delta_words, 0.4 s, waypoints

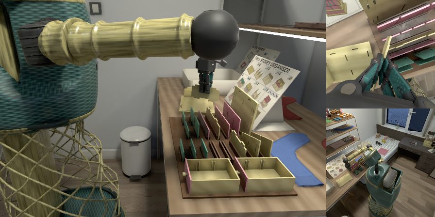R 199 312 1042, 1 100 -1, -58 0 -82, 3. Base. Camera 460, 0 37 93, 100 -1 0

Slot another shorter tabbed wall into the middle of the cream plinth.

R left 13 down 18 away 162 ccw 24 close 3 B500500500
